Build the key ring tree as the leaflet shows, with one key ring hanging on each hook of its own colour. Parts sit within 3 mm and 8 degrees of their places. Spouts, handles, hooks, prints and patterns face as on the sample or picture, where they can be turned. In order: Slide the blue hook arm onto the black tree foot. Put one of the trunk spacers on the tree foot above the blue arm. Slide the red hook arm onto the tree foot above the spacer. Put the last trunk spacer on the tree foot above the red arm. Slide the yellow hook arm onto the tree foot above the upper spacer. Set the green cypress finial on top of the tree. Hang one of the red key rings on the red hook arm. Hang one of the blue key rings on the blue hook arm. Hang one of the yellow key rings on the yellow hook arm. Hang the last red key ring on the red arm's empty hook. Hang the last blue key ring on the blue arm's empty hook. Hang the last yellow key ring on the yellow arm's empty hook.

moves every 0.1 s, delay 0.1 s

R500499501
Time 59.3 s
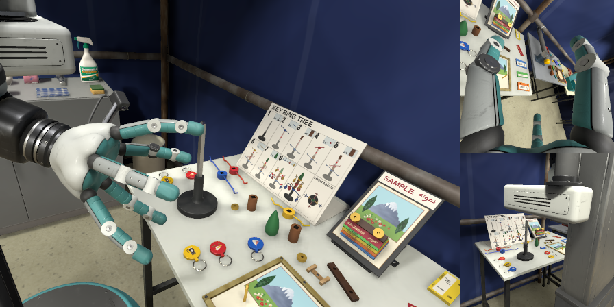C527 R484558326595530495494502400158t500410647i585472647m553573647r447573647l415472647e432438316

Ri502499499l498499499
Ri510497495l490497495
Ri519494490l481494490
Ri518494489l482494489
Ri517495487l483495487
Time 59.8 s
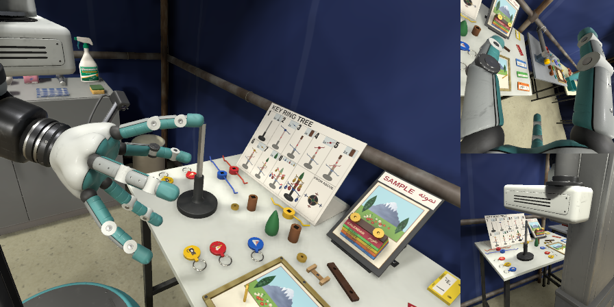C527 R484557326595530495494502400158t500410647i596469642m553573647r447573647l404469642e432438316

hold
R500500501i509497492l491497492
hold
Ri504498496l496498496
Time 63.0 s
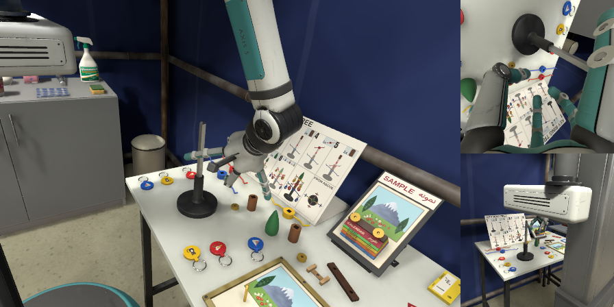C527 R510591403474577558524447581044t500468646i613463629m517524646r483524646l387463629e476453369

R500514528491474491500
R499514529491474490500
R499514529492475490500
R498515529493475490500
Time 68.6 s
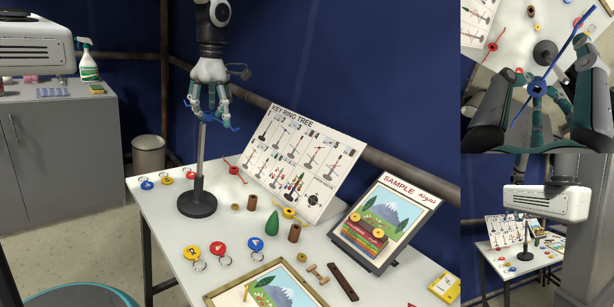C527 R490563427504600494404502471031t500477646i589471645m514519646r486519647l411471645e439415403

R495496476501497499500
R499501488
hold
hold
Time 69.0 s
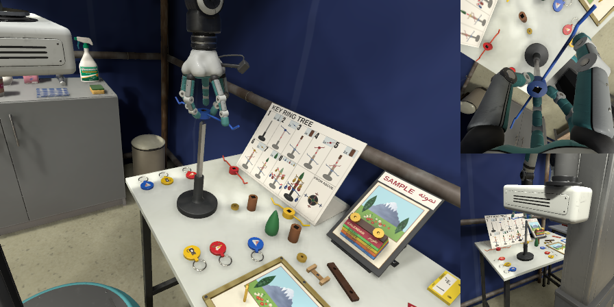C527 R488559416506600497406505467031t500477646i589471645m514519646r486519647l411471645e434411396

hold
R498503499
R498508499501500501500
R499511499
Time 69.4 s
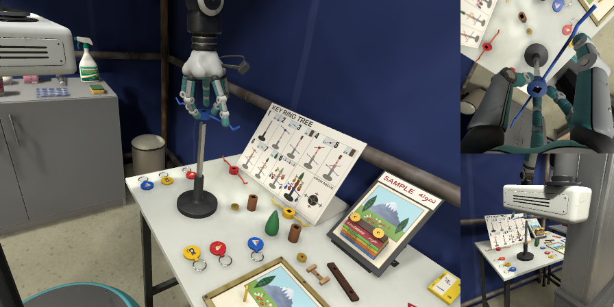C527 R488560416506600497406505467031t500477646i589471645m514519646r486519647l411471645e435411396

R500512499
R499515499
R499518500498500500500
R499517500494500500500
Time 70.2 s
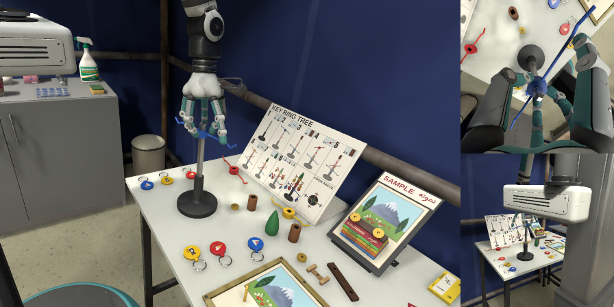C527 R488573416504599487406500467031t500477646i589471645m514519646r486519647l411471645e446420405

R500517501487500500500
R499518501487500500500
R499518501487500501500t500506498m495492496r505492496
R499519501487500502500
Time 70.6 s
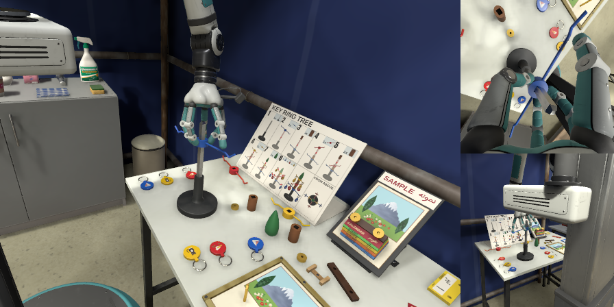C527 R488580416504594467405493468031t500478646i589471645m514520647r486520646l411471645e451429415

R499521501487500501500
R500524500491500501500
R500527500496500501500m493491494
R500528499
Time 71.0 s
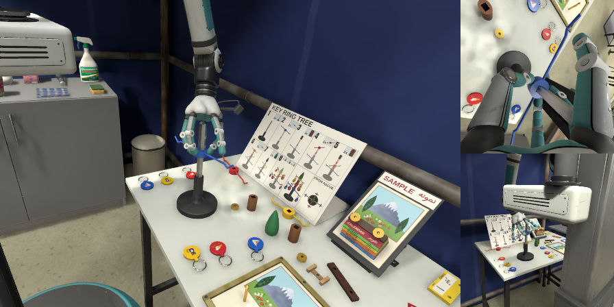C527 R488589416502586449406485471032t500478646i589471645m516521648r487520646l411471645e455442424

R500528499t500505498m491490494r502492498
R500525500
R500520500
R500512500
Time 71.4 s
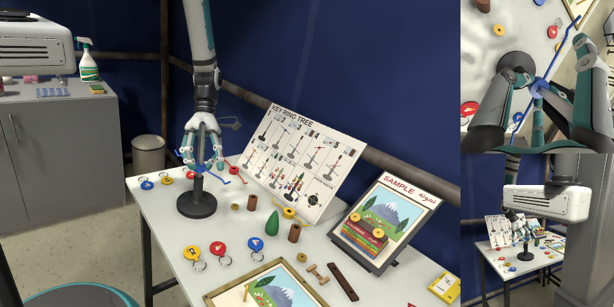C527 R488601416501586448406484471032t500478646i589471645m516521648r487520646l411471645e459452428

Rm491489493r503493497
hold
Rm491490494r502493498
hold
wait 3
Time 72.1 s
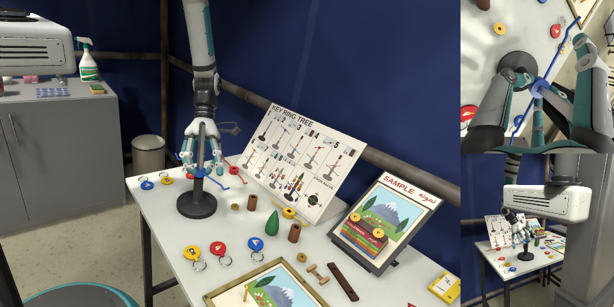C527 R488604416502586448406484471032t500478646i589471645m516521648r488520646l411471645e460454428

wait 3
Rt501504498m491489492r502494498
hold
hold
R500505500500498500500t501507497i502499499m488486491r503493498l498499499
R500509501500496500500t501509496m489487492r504492497
R500507501t500503499i501500500m496496498r501497499l499500500
Rt500499500i499501501m501500500r500501500l501501501
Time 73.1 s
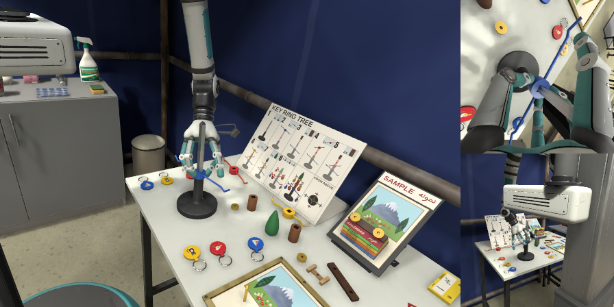C527 R488605416503585448406484468032t500478645i590471645m516521647r488520645l410471645e461455429

Rm500500499r499501500
Rt500498500m499500499r498500500
Rt500498500i499500500m499500499r498500500l501500500
Rt500496500m500501499r497502500
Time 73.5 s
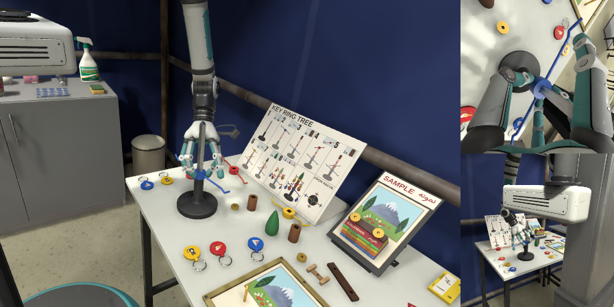C527 R488606417503585448407484468036t500477646i589471646m519524648r488521645l411471646e461456429

Rt500494501i508497495m501503499r495505501l492497495
Rt500494501i513496492m501503499r496504501l487496492
Ri516495490m500502499r497503501l484495490
R499498499i513496491l487496491
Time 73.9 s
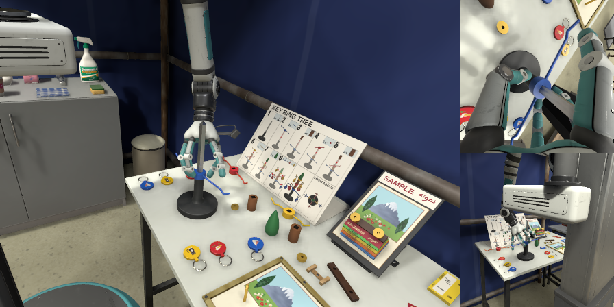C527 R488606417503586448407484468046t500470646i597469640m520526647r483525646l403469640e461456429

R499490499t500499500i510497493m499500500l490497493
R500480499i508497494r499500500l493497494
R500467499m500499500l495498496
R500457498i502499498l497499497
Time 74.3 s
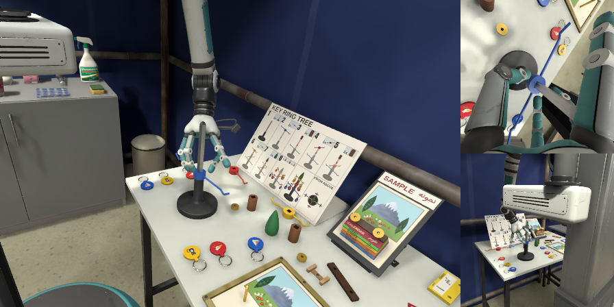C527 R488600417503586448407484468047t500469646i611464631m519526646r482526646l390464631e459452428

R500451499
R499449499i502499498
R499448499
R500448499t500501500m499499500r500499500
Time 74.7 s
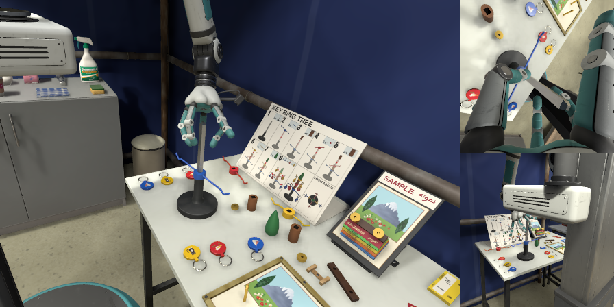C527 R488581417504586449407485467047t500469646i611464631m519526646r482525646l391465632e451435422

R501449499501502500500m499500500r500499500
R502454501502505498500t500506497i499501501m497496498r503496498l497499497
R507474508504513495500t500501500i500501500m499499500r500500501l496499496
R513496517506522493500t500501500m499499500r501499500
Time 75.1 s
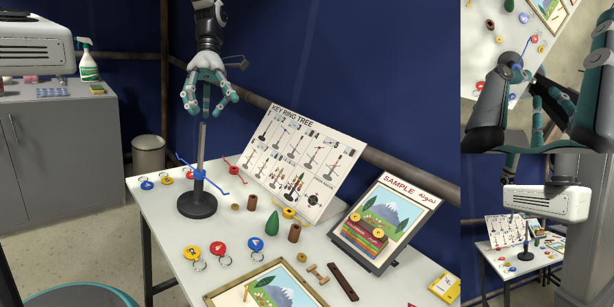C527 R489558418503587451405488473042t500472645i612464630m517524646r483523645l391465633e441421414

R520512524507527493500t500507498i497501503m496495498r504495498l498499498
R525521527506527493500t500499501i500499500m500500501r500500501l496498496
R528528526506527494500t500501500m499499500r501499500
R529531525507526494500t500496502m501502501r499502501
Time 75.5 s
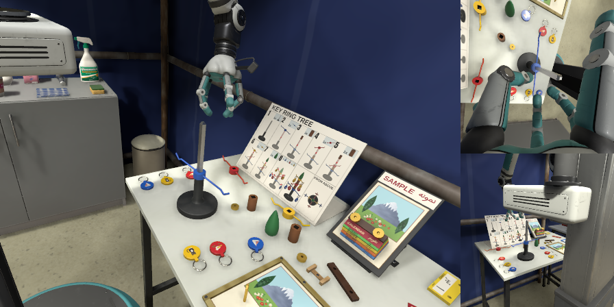C527 R497563427496591459400498506036t500475645i612464631m516522645r485521645l391465633e447426416

R530533521507526494500i501500499m501501501l496499496
R530535517508526493500
R530537511509525493500
R530538503509525493500
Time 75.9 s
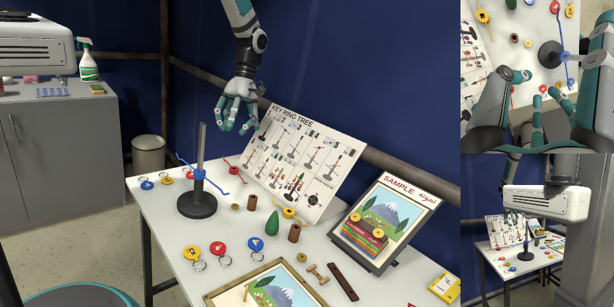C527 R511580439489596473414504550041t500471647i612464630m517524647r484523646l390464631e459442420

R528539494509525492500
R526540486509525492500
R522540477508524492500
R519540468507523493500
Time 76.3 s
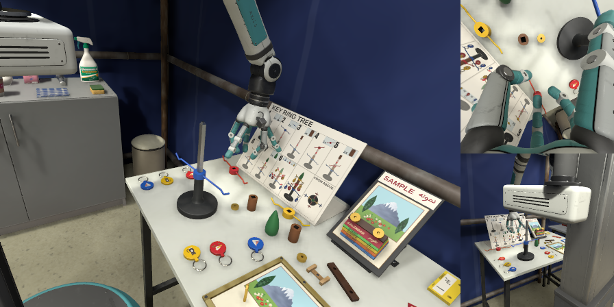C527 R522595438491599488436504577041t500471647i611464631m517524647r484523646l390464631e469455416

R514538462506522493500
R510534461505520494500
R505526468503514496500
R501518477501508498500
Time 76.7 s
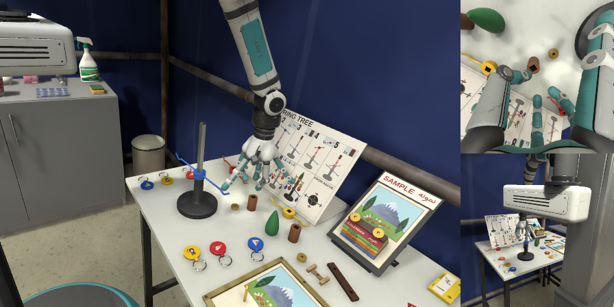C527 R530614421499600499468500595041t500471647i611464631m517524647r484523646l390464631e476465406

R499509488500504499500
hold
R499499500
hold
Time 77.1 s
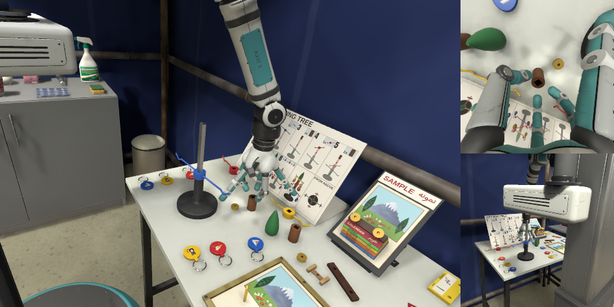C527 R531618417500600500473500596041t500471647i611464631m517524647r484523646l390464631e478469402

hold
hold
R499499500
R498499501
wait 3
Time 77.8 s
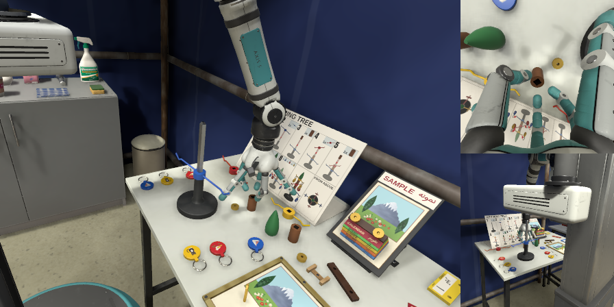C527 R530618417500600499473500596041t500471647i611464631m517524647r484523646l390464631e478469403

R500510499
R500520500501501500500
R499522500
R500518500t500502500m499498500r500499500l498499498
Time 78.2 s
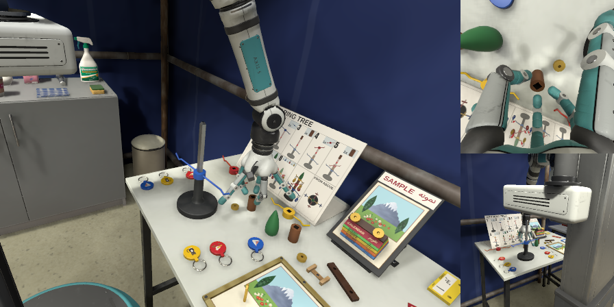C527 R530623417500600500474500596041t500471647i611464631m517524647r484523646l390464631e479473403

R499510500t500505500m497495500r502496500
Rt500509500m495493500r504494501
Rt500510500m493491500r506492501
R499499499t500505500m496495500r503496500
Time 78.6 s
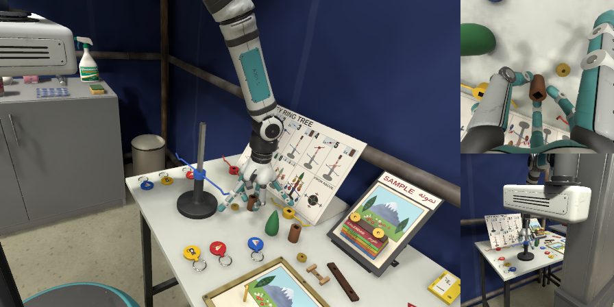C527 R531628417500600500474500597036t500475647i611464631m515521647r484521646l390464631e480478403

Rt500501500m499499499r504495499
Rt500504498m497496498r503497498
Rt500508496i499500500m496494496r504495497l500501500
Rt500510495i496501504m495492496r504494496l504502503
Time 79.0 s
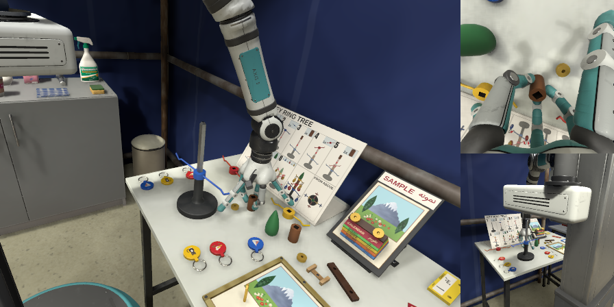C527 R530628417500600500474500597025t500480647i611464631m512517647r488516648l389464631e480477403

Rt500508496i494502505m496494496r504495497l506502505
R499498500i495502504m496494497l505501504
R499494500i495502504l503501502
R499489501i494502504
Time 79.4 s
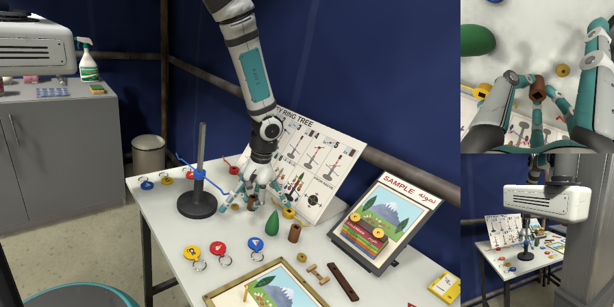C527 R530628417500600500474500597023t500481647i605466636m512516647r488516647l397467638e480477403

R499482505
R498476511500500499500
R493472524500501498500i496501502l497499498
R489467536501502497500i496501503
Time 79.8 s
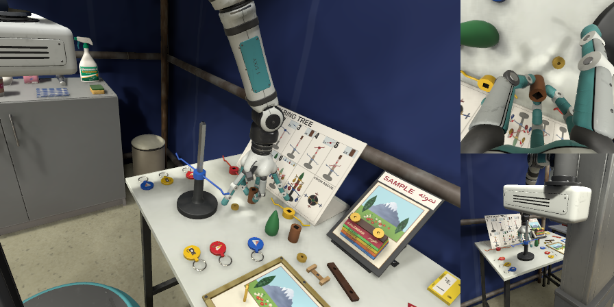C527 R530621420501600500474500597024t500481647i599468640m512516647r488516647l403469642e478471404

R486463540502504497500i495501503
R483460539502507498500
R480457535502510498500i500500499
R478455529502511498500t500508496i500501500m496493496
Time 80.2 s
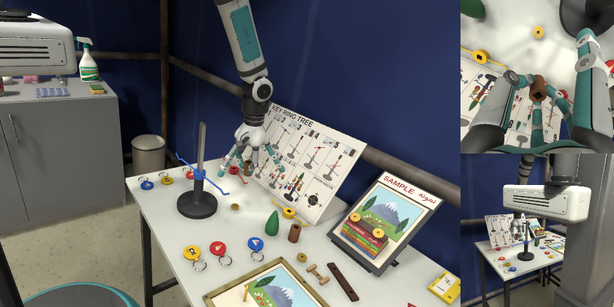C527 R524605437505600502480499598024t500481647i594469644m512516647r488516647l400468640e471456413

R475453521503514499500t500509496i498501501m495492496r504494497l501500500
R472452513503517500500t500510495i496501502r504493496
R471453502502519501500i497501501
R470455492502521502500l497499498
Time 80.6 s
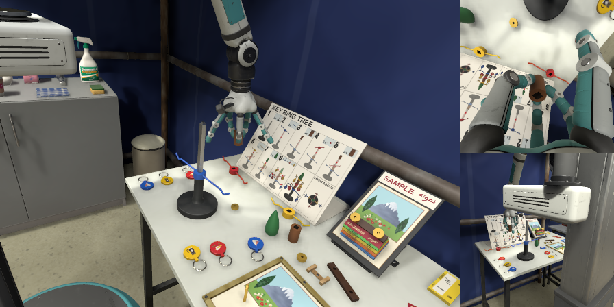C527 R513584447508600504502495600023t500481647i592470644m512516647r488516647l403469642e458438415

R471459481501523503500i498501501
R472463472501524503500
R474469465500524504500
R476474460499524504500
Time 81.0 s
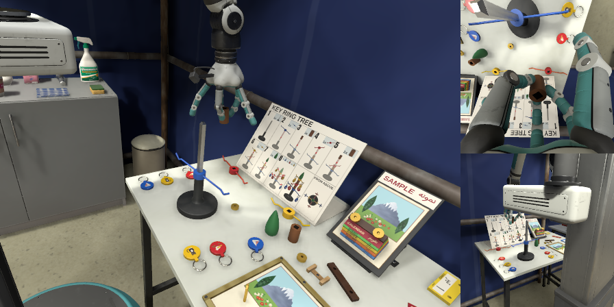C527 R502568442507600504531494595023t500481647i590471645m512516647r488516647l403468642e445421408

R479479457499523504500
R481484456499522504500
R486492464499517503500
R491498475499511503500
